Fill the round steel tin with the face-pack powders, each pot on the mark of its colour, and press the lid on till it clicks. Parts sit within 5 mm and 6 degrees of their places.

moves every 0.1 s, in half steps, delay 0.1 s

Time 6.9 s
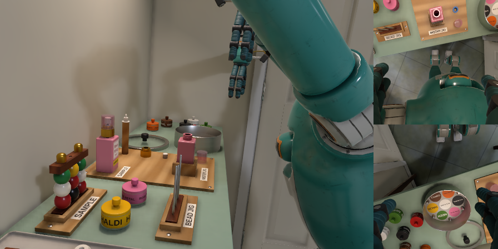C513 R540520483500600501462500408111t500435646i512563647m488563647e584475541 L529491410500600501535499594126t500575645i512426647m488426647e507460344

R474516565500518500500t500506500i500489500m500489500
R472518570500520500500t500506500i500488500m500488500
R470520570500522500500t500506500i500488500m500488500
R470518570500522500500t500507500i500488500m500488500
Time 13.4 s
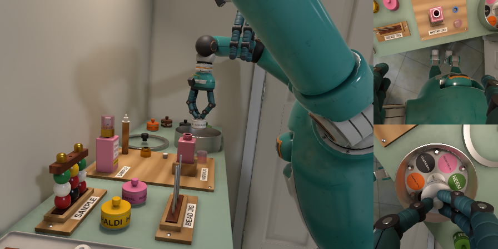C513 R510543486500600500415500553004t500489645i512510646m488511646e565482536 L529491410500600501535499594126t500575645i512426647m488426647e507460344

R501542497
R499544498e494508500
R500544500e494510500
R500542500
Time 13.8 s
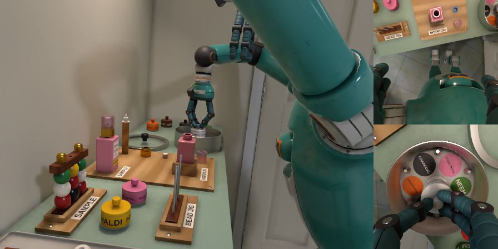C513 R510552486500600500415500553004t500489645i512510646m488511646e564485536 L529491411500600501535499594126t500575645i512426647m488426647e507460344

R500532500
R500520500
R500510500
hold
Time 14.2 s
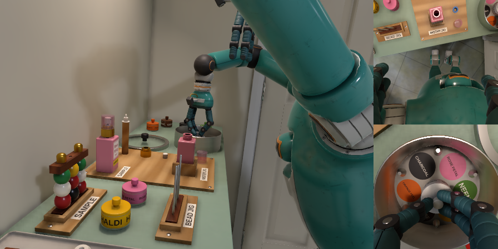C513 R510559485500600500415500553004t500489645i512510646m488511646e563487537 L529491411500600501535499594126t500575645i512426647m488426647e507460344

hold
Rt500503499i500498500m500497499
Rt500501500i500499500m500499500
Rt500498500i500502500m500502500
Rt500497500i500503500m500503500
Rt500496500i500505500m500504500
Rt500494500i500508500m500507500
Rt500495500m500505500
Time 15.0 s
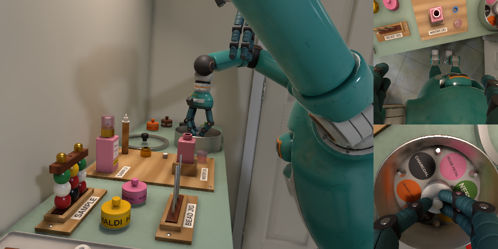C513 R510559486500600500415500553010t500486645i512512646m488514646e563488537 L529491411500600501535499594126t500575645i512426647m488426647e507460344

Rt500496500
hold
R501484502
R497462505
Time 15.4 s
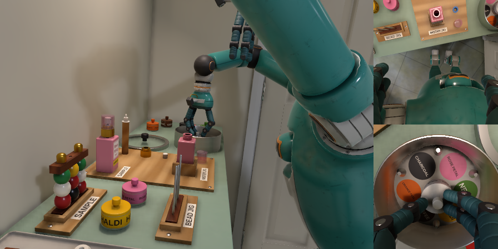C513 R510559486500600500415500553021t500480645i512519646m488518647e563488537 L529491411500600501535499594126t500575645i512426647m488426647e507460344

R484456530
R468464565500502500500
R456480587498504501500
R452494593498506501500e509506508
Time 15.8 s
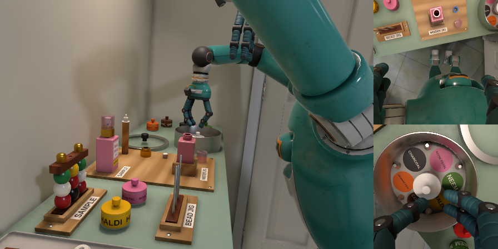C513 R507551493500600500416500554022t500480646i512519646m488518647e565486538 L529491410500600501535499594126t500575645i512426647m488426647e507460344

R452500593
R452500595503504501500
R452500595503506501500
R450500595
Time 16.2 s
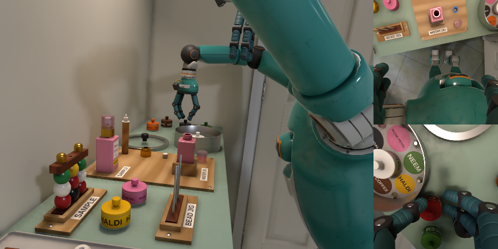C513 R496550513500600499417501556022t500480646i512519646m488519647e566488539 L529491410500600501535499594126t500575645i512426647m488426647e507460344

R452502595500504500500
R452500595500504500500
R454502592503506501500
R454504588e447516466
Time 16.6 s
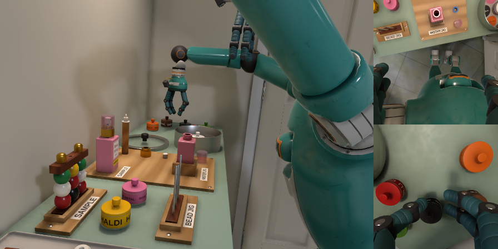C513 R486550535501600499419501559022t500480646i512519646m488519647e560493537 L529491411499600501535499594126t500575645i512426647m488426647e507460344

R463510575503504501500
R474514550
R486516530
hold
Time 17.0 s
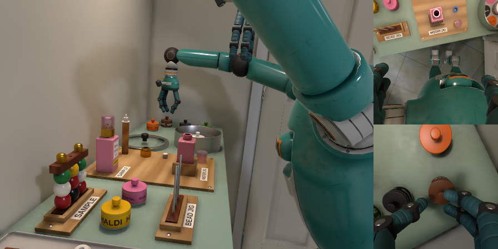C513 R478552550501600499421501562022t500480646i512519646m488519647e549498530 L529491411500600501535499594126t500575645i512426647m488426647e507460344

hold
R500502500t500501500m500499500
R499518498t500505500i500496500m500495500
R499532496
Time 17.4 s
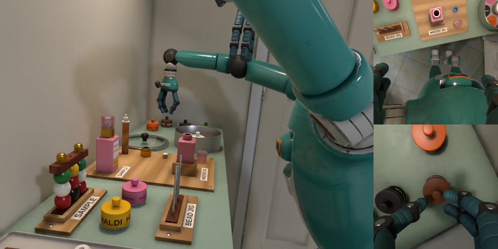C513 R478553552500600500421500562022t500480646i512519646m488518647e548499529 L529491410500600501535499594126t500575645i512426647m488426647e507460344

R499532498t500505500i500496500m500495500
R499524498t500505500i500496500m500495500
R499512498t500505500i500496500m500495500
Rt500505500i500496500m500495500
